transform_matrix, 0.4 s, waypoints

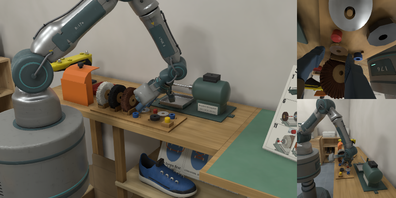R 448 -84 26, -25 60 -76, -96 -28 9, 59. Base. Camera -480 -954 569, 70 62 -37, 65 -76 -3
matrix: 0.153 -0.957 -0.246 0.448 -0.749 -0.275 0.603 -0.084 -0.645 0.092 -0.759 0.026; gripper: 0.059
base: 0.000 0.000 0.000

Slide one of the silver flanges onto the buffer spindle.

matrix: 0.154 -0.958 -0.244 0.450 -0.751 -0.274 0.601 -0.084 -0.643 0.091 -0.761 0.019
base: 0.000 0.000 0.001
